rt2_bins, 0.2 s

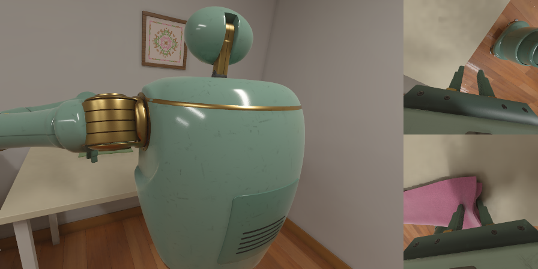R 501 -358 17, -2 19 -98, 10 -98 -19, 31. L 459 265 185, 1 0 -100, -94 -34 -1, 31. Base. Camera -364 300 564, 80 -51 -31, -50 -86 11

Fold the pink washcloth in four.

0 128 130 128 132 129 128 192 128 128 128 128 128 128 183 128 128 128
